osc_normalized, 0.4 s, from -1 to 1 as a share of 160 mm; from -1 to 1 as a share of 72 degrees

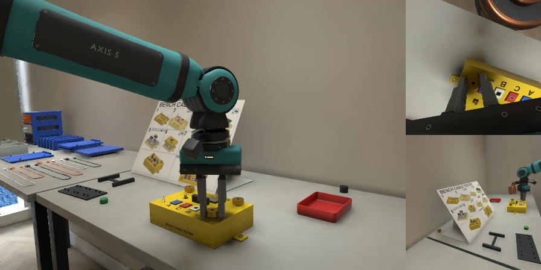R 509 -69 66, 0 0 -100, -68 73 0, 24. Camera 160 -493 281, 61 78 -13, 79 -62 -3

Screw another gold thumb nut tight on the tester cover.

[-0.002, 0.001, -0.002, -0.001, 0.000, -0.641, 0.73]
